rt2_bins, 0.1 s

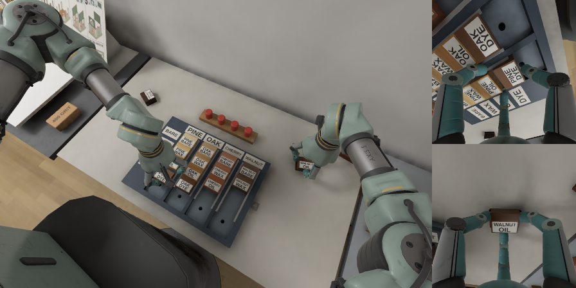R 620 -216 22, 0 0 -100, -8 -100 0, 45, tips 0 -33 147, 29 20 146, -20 11 144. L 352 121 38, -1 0 -100, -100 -9 1, 68, tips 0 42 147, 36 -21 147, -36 -21 146. Base. Camera 253 -149 655, 37 28 -88, 58 -81 -2

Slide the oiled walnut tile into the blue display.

0 128 128 128 128 128 128 201 128 128 128 128 128 128 128 128 128 130 128 128 128 128 128 134 128 128 128 128 128 128 128 128 128 128 128 128
